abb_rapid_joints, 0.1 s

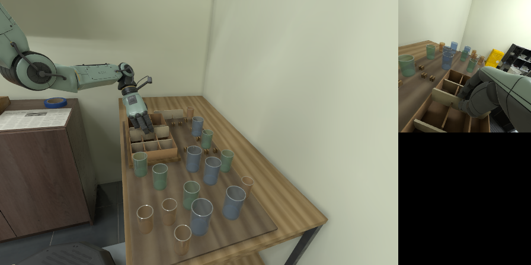R joints 9 16 70 -39 -104 139, 497 -222 893, 14 -28 -95, -82 -57 4, 0, tips 19 47 148, 31 63 150, 8 65 149, -13 51 67. Torso joints 832. Base. Camera -159 -619 1331, 84 21 -50, 30 -95 10
MoveAbsJ [8.8,15.5,69.9,-39.2,-103.5,139.2], vmax, fine, tool0;
g_MoveTo 0.0;
Set_thumb [19.5,46.5,148.1];
Set_index [30.9,63.5,150.2];
Set_middle [8.5,65.2,149.2];
Set_ring [-13.4,51.3,66.9];
Set_torso [831.5];
Set_base [0.0,0.0,0.0];

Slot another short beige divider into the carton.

MoveAbsJ [8.9,16.2,66.1,-38.7,-101.1,141.0], vmax, fine, tool0;
Set_thumb [21.3,62.3,142.9];
Set_index [29.7,55.9,147.9];
Set_middle [7.7,57.9,145.8];
Set_ring [-13.3,50.5,67.5];
